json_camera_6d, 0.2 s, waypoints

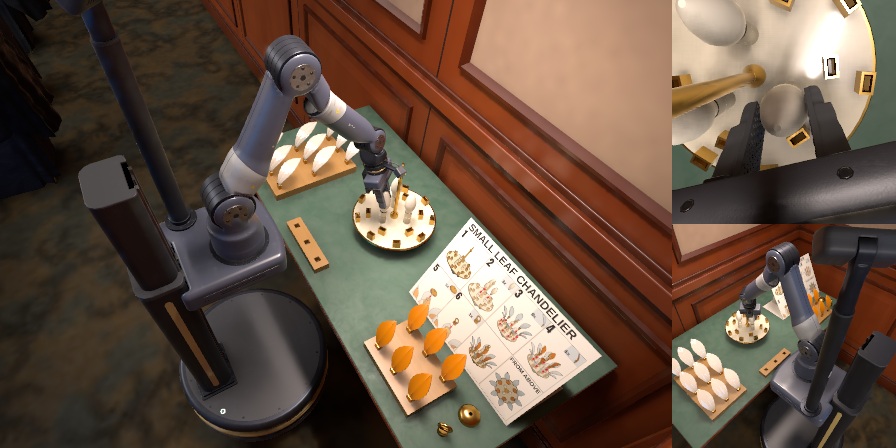R 148 -73 1303, 26 69 67, -39 71 -58, 34. Base. Camera 1096, 1 -63 -78
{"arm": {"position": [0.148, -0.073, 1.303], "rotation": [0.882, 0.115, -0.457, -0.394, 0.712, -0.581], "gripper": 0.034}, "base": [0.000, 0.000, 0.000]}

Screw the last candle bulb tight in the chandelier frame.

{"arm": {"position": [0.148, -0.074, 1.304], "rotation": [0.784, 0.256, -0.566, -0.577, 0.636, -0.512], "gripper": 0.044}, "base": [0.000, 0.000, 0.000]}
